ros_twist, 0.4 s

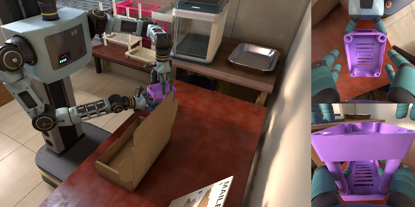R 440 209 664, 55 80 -23, 82 -57 0, 59, tips 19 -38 131, 19 37 131, -19 43 132, -19 -35 130. L 452 220 757, 2 -2 -100, -83 56 -3, 102, tips 18 59 131, 19 -59 131, -19 -61 131, -19 59 131. Base. Camera 868 -600 1352, -38 70 -61, 87 49 2

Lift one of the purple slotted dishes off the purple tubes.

right_twist: {linear: {x: 0.007, y: 0.008, z: 0.003}, angular: {x: 0.00, y: -0.01, z: 0.05}}
right_gripper: {position: 0.085}
right_thumb: {thumb_x: 0.000, thumb_y: -0.032, thumb_z: -0.003}
right_index: {index_x: 0.000, index_y: 0.036, index_z: 0.000}
right_middle: {middle_x: 0.000, middle_y: 0.028, middle_z: -0.003}
right_ring: {ring_x: 0.000, ring_y: -0.043, ring_z: 0.001}
left_twist: {linear: {x: -0.003, y: 0.010, z: -0.010}, angular: {x: 0.03, y: 0.04, z: 0.03}}
left_gripper: {position: 0.088}
left_thumb: {thumb_x: 0.000, thumb_y: -0.009, thumb_z: 0.002}
left_index: {index_x: 0.000, index_y: 0.013, index_z: 0.001}
left_middle: {middle_x: 0.000, middle_y: 0.016, middle_z: 0.001}
left_ring: {ring_x: 0.000, ring_y: -0.013, ring_z: 0.001}
cmd_vel: {linear: {x: 0.000, y: 0.000}, angular: {z: 0.000}}
